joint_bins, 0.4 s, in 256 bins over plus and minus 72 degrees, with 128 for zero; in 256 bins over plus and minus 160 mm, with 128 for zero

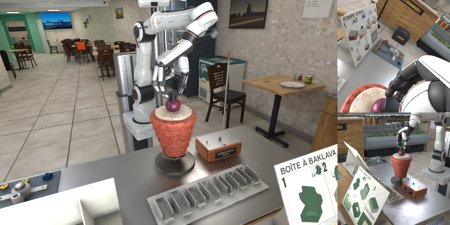R joints -10 5 84 -81 128 62, 538 -49 334, 3 -1 -100, -19 -98 0, 31, tips 14 39 176, 35 90 178, 9 92 178, -14 58 82, -31 58 75. Torso joints 468. Camera 1181 -393 571, -82 41 -40, 46 89 -4

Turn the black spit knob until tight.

129 134 120 118 146 128 31 130 130 127 127 126 127 128 127 128 127 129 127 127 129 126 128
